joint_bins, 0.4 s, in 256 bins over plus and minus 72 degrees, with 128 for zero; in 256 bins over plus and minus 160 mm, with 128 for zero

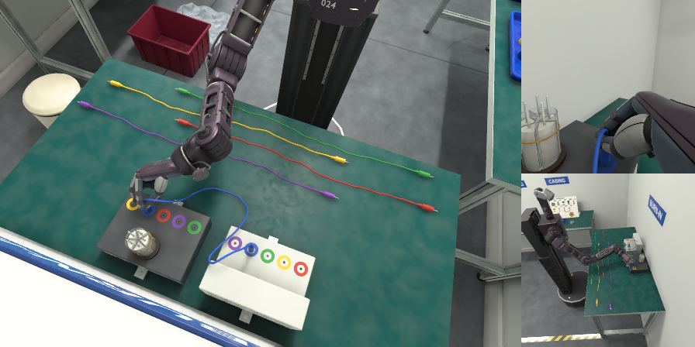R joints 39 18 -21 71 -34 -71 113, 676 -320 89, 72 -17 -68, 5 -95 30, 0, tips 14 35 104, 19 42 105, 6 46 106, -8 35 48, -18 35 43. Torso joints 638. Base. Camera 848 -58 713, -44 -5 -90, -23 97 6

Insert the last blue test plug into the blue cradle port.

128 128 128 130 128 127 127 0 127 125 129 128 128 129 128 129 129 127 129 127 128 128 129 128 128 128 128
